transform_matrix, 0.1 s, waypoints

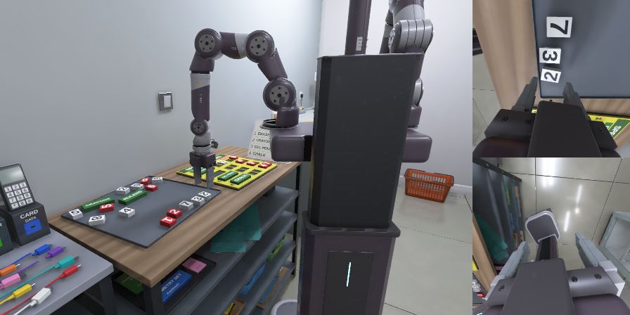R 292 -230 240, 0 0 -100, -21 -98 0, 94. L 84 467 66, 1 0 -100, 55 84 0, 53. Base. Camera -842 252 457, 95 9 -30, 9 -100 -2
right matrix: 0.977 -0.215 0.001 0.292 -0.215 -0.977 -0.001 -0.230 0.001 0.001 -1.000 0.240; gripper: 0.094
left matrix: -0.838 0.545 0.007 0.084 0.545 0.838 -0.003 0.467 -0.007 0.001 -1.000 0.066; gripper: 0.053
base: 0.000 0.000 0.000

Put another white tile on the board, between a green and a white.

left matrix: -0.838 0.545 0.006 0.082 0.545 0.838 -0.003 0.467 -0.007 0.001 -1.000 0.046
base: 0.000 0.000 -0.001
